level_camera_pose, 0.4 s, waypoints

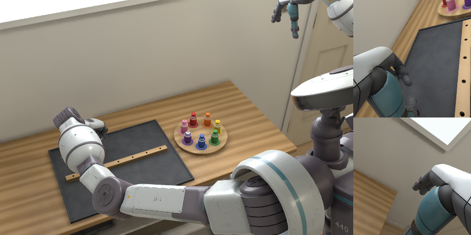R 439 741 1453, 0 100 0, -37 0 93, 119, tips 21 -14 152, 30 130 154, 6 130 155. L -333 1205 1247, 1 100 0, -44 0 -90, 12, tips 24 -35 133, 26 -81 136, 9 -54 93. Camera 1272, 0 64 77, 100 -1 0
R610685613500600500463500593119t500500500i500500500m500500500 L417801562501600500456500410012t500500500i500500500m500500500

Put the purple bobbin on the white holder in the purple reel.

L404809557500600499462499407011t500499500
